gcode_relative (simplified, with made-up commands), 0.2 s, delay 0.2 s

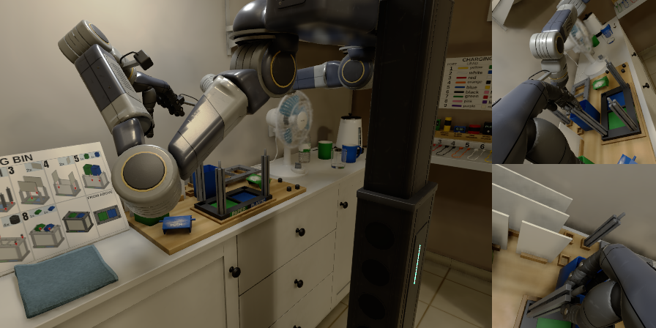R 493 87 206, -14 14 -98, 95 -27 -17, 22, tips 13 31 125, 22 61 127, 4 75 125, -12 76 121, -27 78 109. L 341 286 354, 10 -30 -95, -29 90 -31, 96, tips 15 12 123, 21 -106 124, 4 -106 125, -13 -107 122, -28 -104 102. Base. Camera -318 658 449, 69 -67 -27, -70 -71 -2

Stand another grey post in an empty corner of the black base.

T1 G91 G1 X-1.6 Y-2.8 Z-6.5 A0.6 B-1.4 C-2.0 S7.7
